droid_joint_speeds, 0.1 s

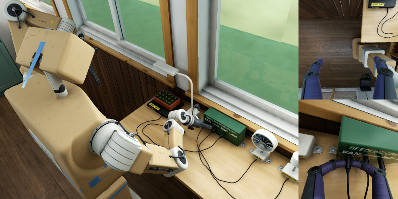R joints 34 8 -56 70 25 -65 116, 572 -188 36, 68 -20 -70, -4 -97 25, 8, tips 0 -13 130, 0 12 130. L joints -16 141 24 134 -52 32 -106, 278 343 295, 0 0 -100, 0 -100 0, 126, tips 0 75 146, 0 -74 147. Torso joints 651. Base. Camera -181 -715 1058, 46 59 -66, 71 -69 -13

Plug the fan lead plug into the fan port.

[0.00, 0.00, 0.00, 0.00, 0.00, 0.00, 0.00, 1.00, 0.000, -0.053, 0.038, 0.000, 0.081, 0.071, 0.00, 0.00, 0.00, 0.00, 0.00, 0.00, 0.00, 0.00, 0.000, 0.000, 0.000, 0.000, 0.000, 0.000, 0.000, 0.000, 0.000, 0.00]
